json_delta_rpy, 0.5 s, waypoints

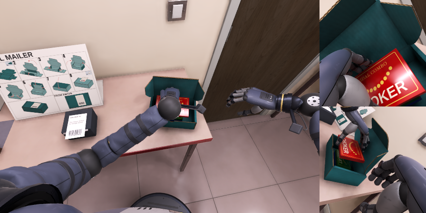R 516 -234 153, 16 39 -90, 34 84 43, 43, tips 15 18 124, 21 76 126, 4 75 125, -13 76 121, -27 78 109. L 535 12 103, 19 0 -98, -98 -4 -19, 90, tips 15 6 124, 21 -99 126, 4 -99 126, -12 -98 122, -28 -95 106. Base. Head 9 54. Camera 123 10 662, 57 9 -81, 15 -99 0

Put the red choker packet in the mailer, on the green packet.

{"right": {"position": {"x": -0.3, "y": 0.1, "z": 0.2}, "thumb": {"thumb_x": 0.2, "thumb_y": 0.6, "thumb_z": 0.0}, "index": {"index_x": 0.1, "index_y": 0.5, "index_z": -0.1}, "middle": {"middle_x": -0.5, "middle_y": 0.6, "middle_z": 0.2}, "little": {"little_x": -0.4, "little_y": -0.1, "little_z": 0.0}}, "left": {"position": {"x": 6.9, "y": -1.9, "z": -46.6}, "rotation": {"roll": 0.0, "pitch": 2.2, "yaw": 0.0}, "grip": 0.78, "thumb": {"thumb_x": -1.0, "thumb_y": -11.9, "thumb_z": 1.9}, "index": {"index_x": 0.1, "index_y": 2.6, "index_z": 0.8}, "middle": {"middle_x": -0.1, "middle_y": 6.0, "middle_z": -0.5}, "ring": {"ring_x": 0.4, "ring_y": 2.2, "ring_z": 0.2}}, "base": {"forward": -0.1, "left": 0.0, "turn_left": 0.0}}
